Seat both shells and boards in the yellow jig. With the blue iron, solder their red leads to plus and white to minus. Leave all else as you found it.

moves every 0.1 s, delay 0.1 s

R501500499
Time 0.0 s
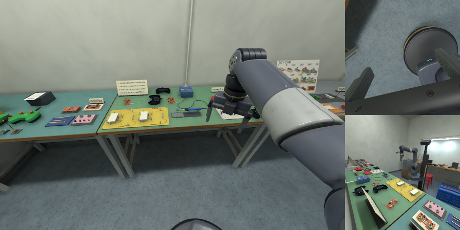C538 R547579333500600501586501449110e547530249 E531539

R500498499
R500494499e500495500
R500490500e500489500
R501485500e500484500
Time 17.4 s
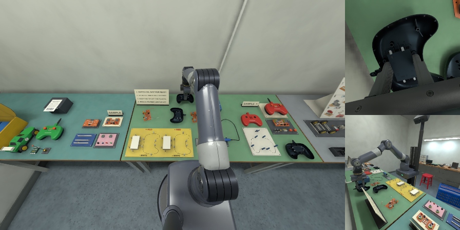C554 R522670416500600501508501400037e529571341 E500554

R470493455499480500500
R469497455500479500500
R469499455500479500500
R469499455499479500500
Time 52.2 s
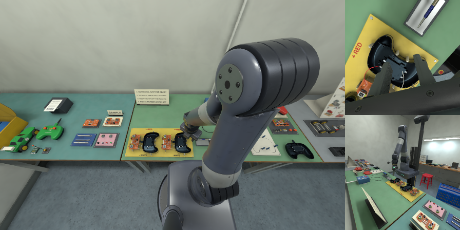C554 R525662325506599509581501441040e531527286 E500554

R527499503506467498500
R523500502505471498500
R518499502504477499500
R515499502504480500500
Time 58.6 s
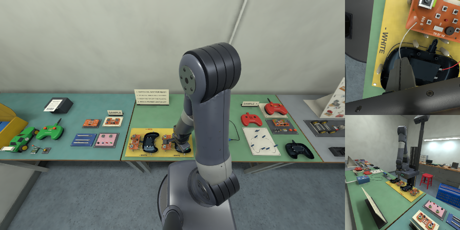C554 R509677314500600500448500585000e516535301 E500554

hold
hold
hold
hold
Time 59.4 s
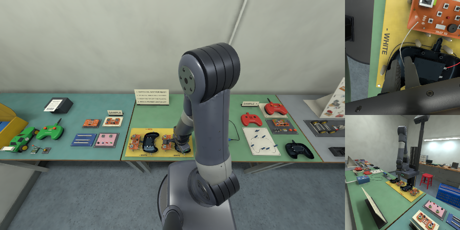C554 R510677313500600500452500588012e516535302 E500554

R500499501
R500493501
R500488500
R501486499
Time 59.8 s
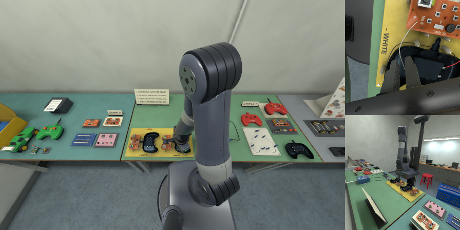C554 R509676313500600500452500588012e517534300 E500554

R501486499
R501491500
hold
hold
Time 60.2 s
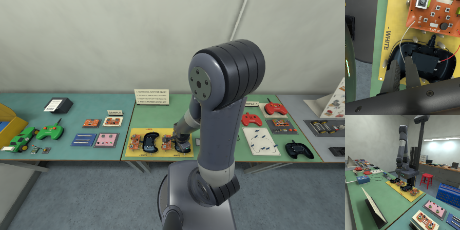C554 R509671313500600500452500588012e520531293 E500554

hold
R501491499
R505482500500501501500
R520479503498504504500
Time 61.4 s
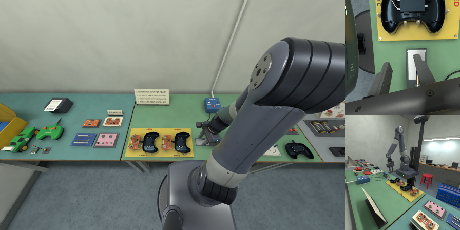C554 R544661320473596494477499597040e547528289 E500554

R549500510498510510500
R548501510498510510500
R544502510499510510500
R532506507500507507500
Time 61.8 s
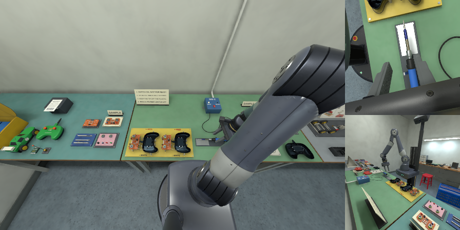C554 R565660324456590497493500600040e564534295 E500554

R519508504500504503500
R507506502
R502502500500500500500
R499500500500500500500
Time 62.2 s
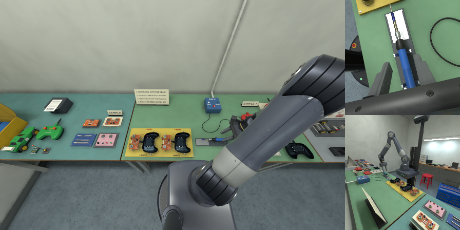C554 R575663327450587500500500600040e573539297 E500554

hold
R499501500
R500507499
R500515499
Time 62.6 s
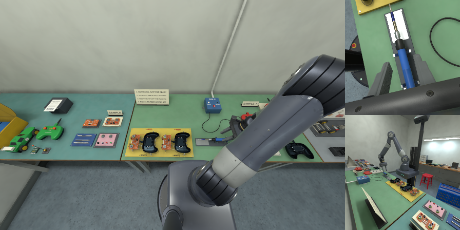C554 R574663327450587500500500600040e574539298 E500554

R500523500
R499527500
R499523500
R500516500
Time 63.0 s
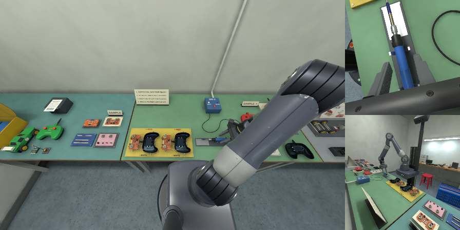C554 R574672327450587500500500600040e579545303 E500554

R500508499
hold
hold
R500500500500500500460
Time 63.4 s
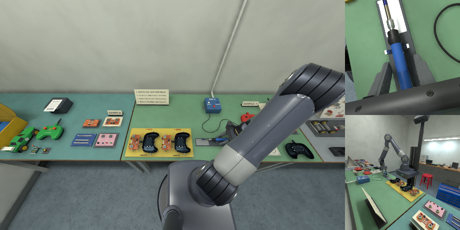C554 R574677327450587500500500600040e581548305 E500554

hold
hold
hold
hold
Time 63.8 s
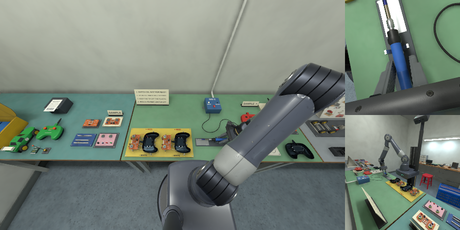C554 R574677327450587500500500600022e581548305 E500554

hold
hold
hold
hold
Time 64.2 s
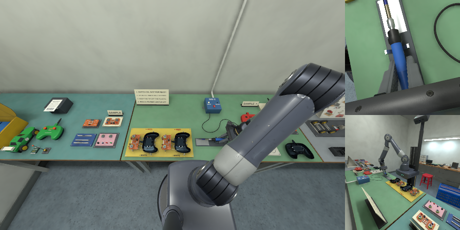C554 R574677327450587500500500600017e581548305 E500554

hold
R499500500
hold
hold
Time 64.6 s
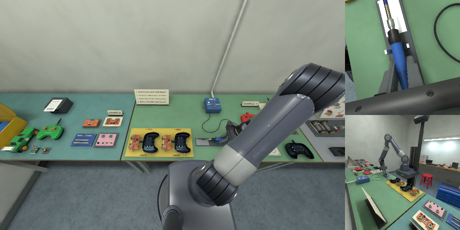C554 R574677327450587500500500600017e581548305 E500554

hold
hold
hold
hold
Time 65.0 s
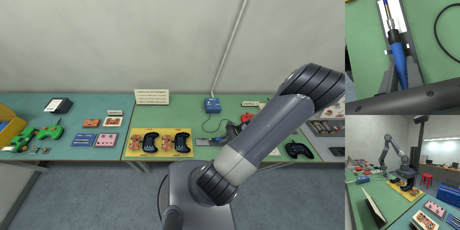C554 R574677327450587500500500600017e581548305 E500554

hold
hold
hold
hold
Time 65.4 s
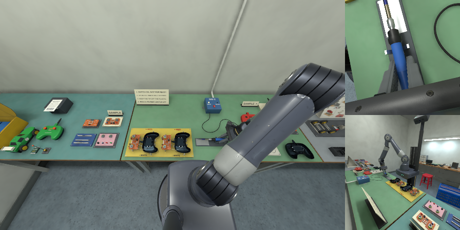C554 R574677327450587500500500600017e581548305 E500554

hold
hold
hold
hold
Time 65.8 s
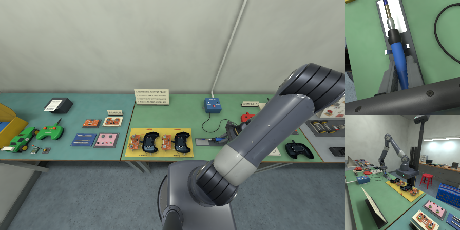C554 R574677327450587500500500600017e581548305 E500554

hold
hold
hold
hold
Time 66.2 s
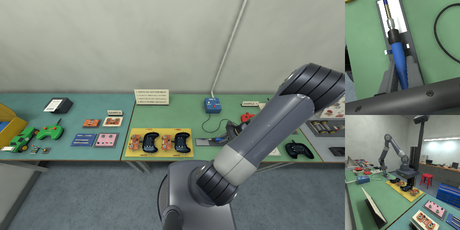C554 R574677327450587500500500600017e581548305 E500554

hold
hold
hold
hold
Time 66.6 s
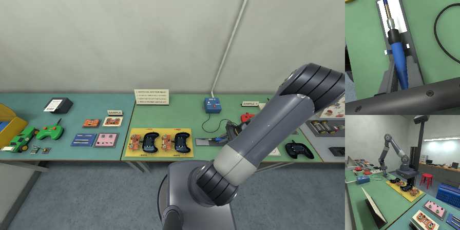C554 R574677327450587500500500600017e581548305 E500554

hold
hold
hold
hold
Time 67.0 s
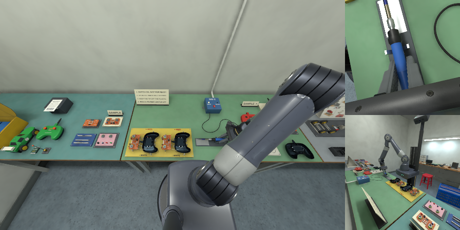C554 R574677327450587500500500600017e581548305 E500554

hold
hold
R499492500
R498483500500500499500
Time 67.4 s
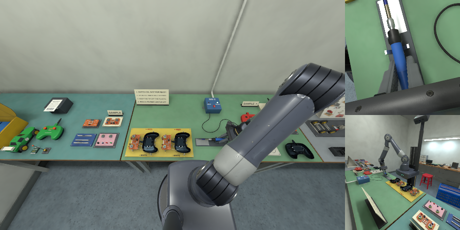C554 R574677327450587500500500600017e581548305 E500554

R490468501500500492500
R479457503500500485500
R467456503499500478500
R461462504499500475500
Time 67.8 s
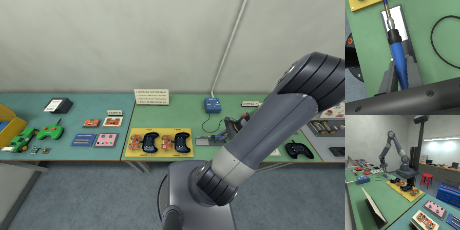C554 R570664328460592500500500600017e567536297 E500554

R458467505500500475500
R458471504500500476500
R457476504500500477500
R456482505500500478500
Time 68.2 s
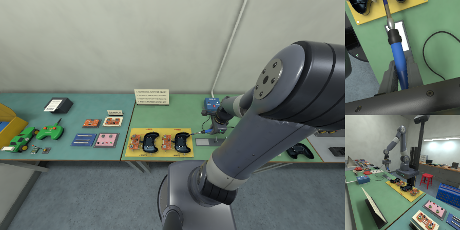C554 R552649329497600500500500600017e541525278 E500554

R463493505500501482500
R477510503500501489500
R489520502500501495500
R496519501500500498500
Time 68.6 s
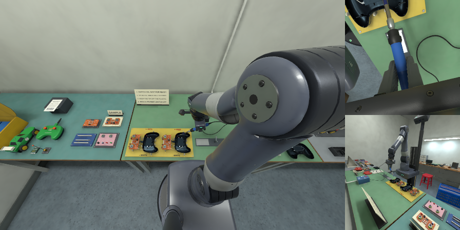C554 R537647331524597500500500600017e534525278 E500554

R498513500
R500506499
hold
hold
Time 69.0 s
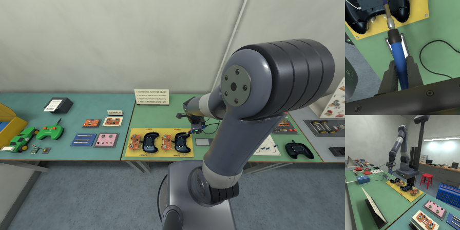C554 R535653331526597500500500600017e532526284 E500554

hold
hold
hold
hold
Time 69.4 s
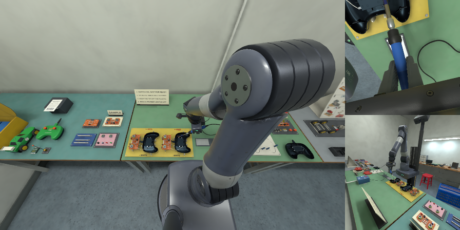C554 R535653331526597500500500600017e532526284 E500554

hold
hold
hold
hold
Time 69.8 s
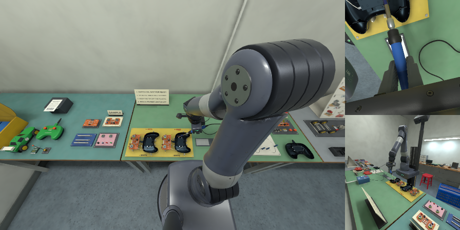C554 R535653331526597500500500600017e532526284 E500554

hold
hold
hold
hold
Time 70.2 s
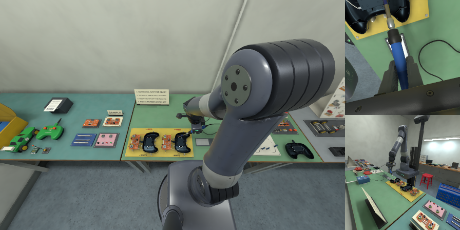C554 R535653331526597500500500600017e532526284 E500554

hold
hold
R502502501
R503505502
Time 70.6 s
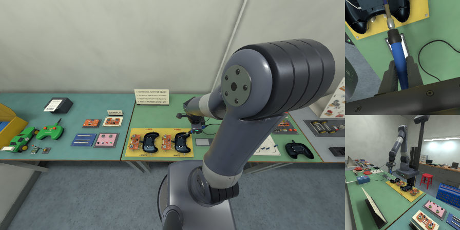C554 R535653331526597500500500600017e532526284 E500554

R502506502
R501506501
hold
hold
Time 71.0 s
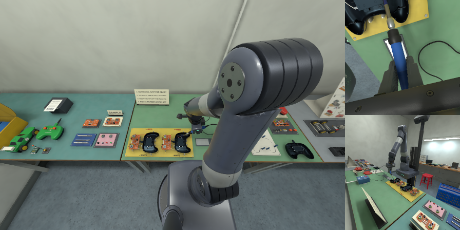C554 R536655332526597500500500600017e531527287 E500554

hold
hold
hold
hold
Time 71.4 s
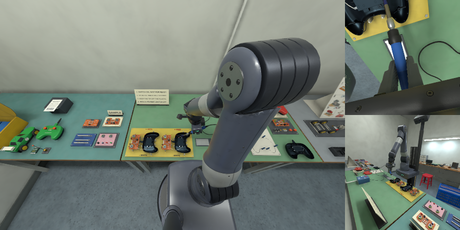C554 R536655332526597500500500600017e531527288 E500554

hold
hold
hold
hold
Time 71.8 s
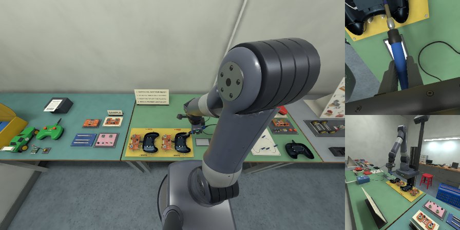C554 R536655332526597500500500600017e531527288 E500554

hold
hold
hold
hold
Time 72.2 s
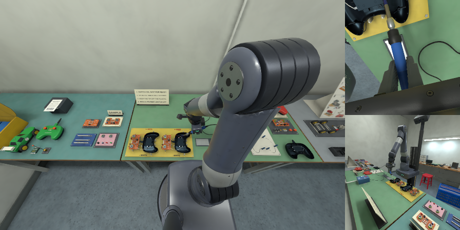C554 R536655332526597500500500600017e531527288 E500554

hold
hold
hold
hold
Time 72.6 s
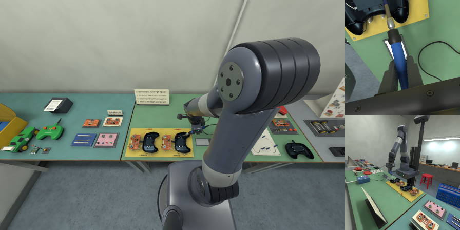C554 R536655332526597500500500600017e531527288 E500554

R501499500
R504496500
R507494498
R507494494
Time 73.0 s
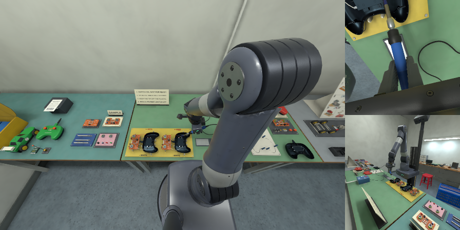C554 R536655332526597500500500600017e532527287 E500554

R506495488
R507497479
R507498471
R506500470
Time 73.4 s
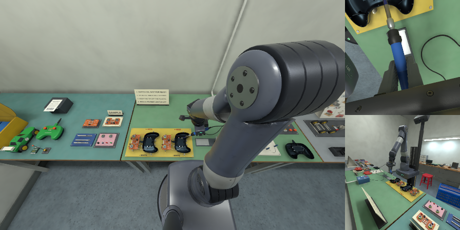C554 R539653327526597501500499600017e533525281 E500554

R505503474499500500500
R503506485
R501507495
R500505500
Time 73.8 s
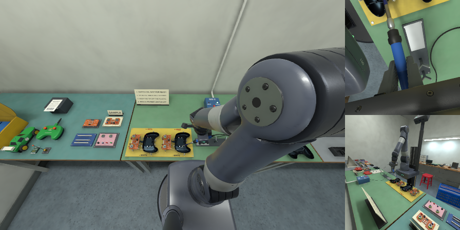C554 R541654317526597500500500600017e534524275 E500554

hold
hold
hold
hold
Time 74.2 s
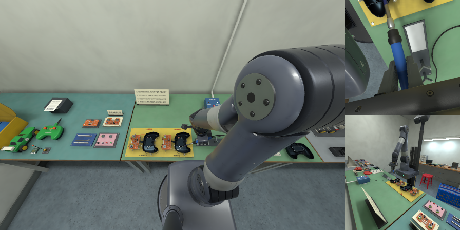C554 R541656316526597500500500600017e534525277 E500554

hold
hold
hold
hold
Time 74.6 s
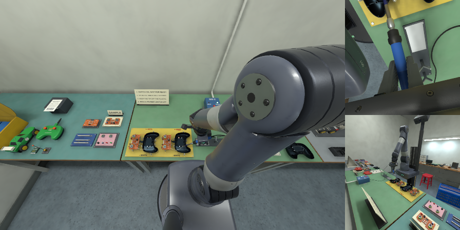C554 R541656316526597500500500600017e534525277 E500554

hold
hold
hold
hold
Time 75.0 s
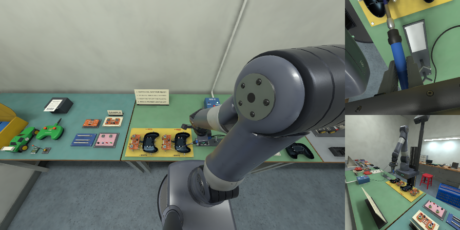C554 R541656316526597500500500600017e534525277 E500554

hold
hold
hold
hold
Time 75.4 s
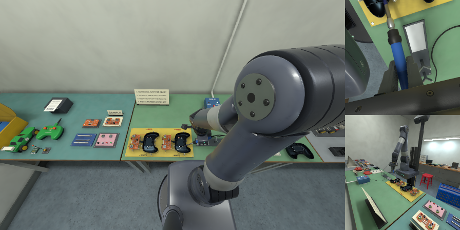C554 R541656316526597500500500600017e534525277 E500554

hold
hold
hold
hold
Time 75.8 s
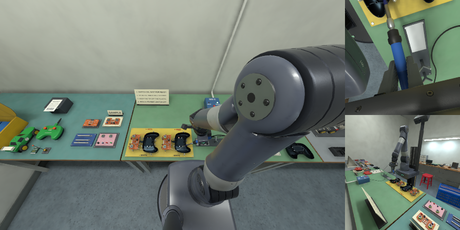C554 R541656316526597500500500600017e534525277 E500554

hold
hold
R501499500
R504496500
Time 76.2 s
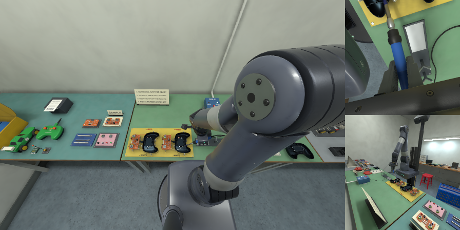C554 R541656316526597500500500600017e534525277 E500554

R506493500
R504489499
R497485500
R481484500500500499500
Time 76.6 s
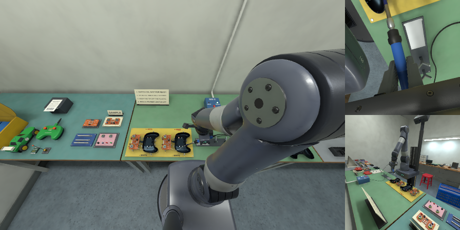C554 R543653316525597500500500600017e535524273 E500554

R464487500
R454492500
R449496500
R447499500
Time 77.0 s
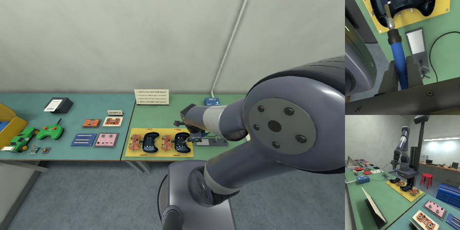C554 R529647316527596500500500600017e534524269 E500554

R447500500
R447499500
R448500500
R455505500
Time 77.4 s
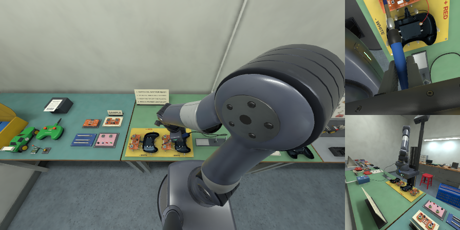C554 R506646316527596500500500600017e526525275 E500554

R464510500
R478514500
R491514500
R498509500
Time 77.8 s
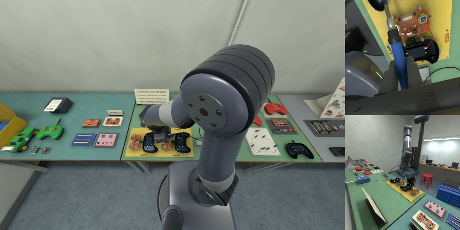C554 R491650316527596499500501600017e516528281 E500554

hold
hold
hold
hold
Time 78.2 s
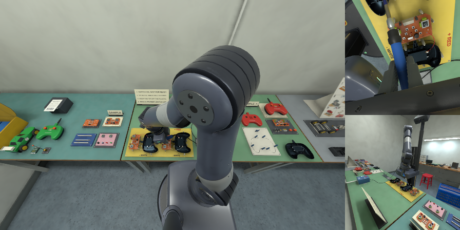C554 R490653316526597499500501600017e514529282 E500554

hold
R502499499
hold
hold
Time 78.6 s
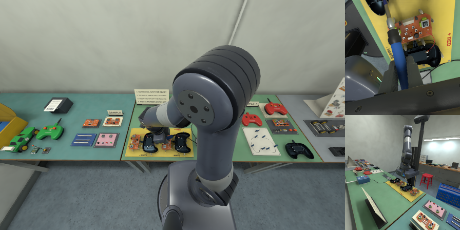C554 R490653315526597499500501600017e514529282 E500554

hold
hold
hold
hold
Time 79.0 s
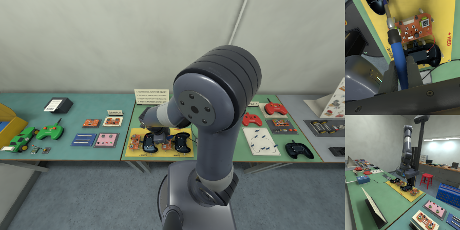C554 R490653315526597499500501600017e514529282 E500554

hold
R501503500501500500500
R501506501
R501507501
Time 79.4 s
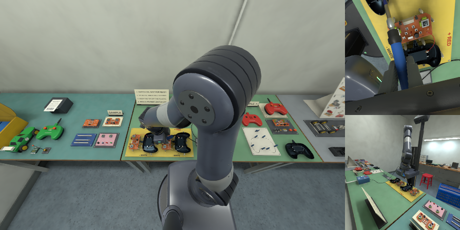C554 R490653315526597500500500600017e513529282 E500554

R501506500
hold
hold
hold
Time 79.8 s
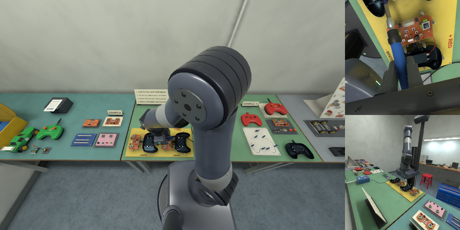C554 R490656316526597500500500600017e512530284 E500554

hold
hold
hold
hold
